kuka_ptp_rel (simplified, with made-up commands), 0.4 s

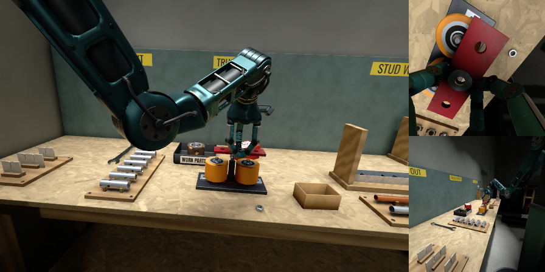R joints -22 26 94 29 -91 138, 498 222 133, 0 -1 -100, -33 -94 1, 25, tips 0 -51 152, 5 3 151, -5 3 152. Torso joints 727. Base. Camera 254 -264 335, 26 92 -28, 97 -26 4

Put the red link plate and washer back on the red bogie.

PTP_REL {A1 -3.42, A2 0.34, A3 -3.01, A4 -1.67, A5 3.77, A6 1.42}
GRIP(41.5)
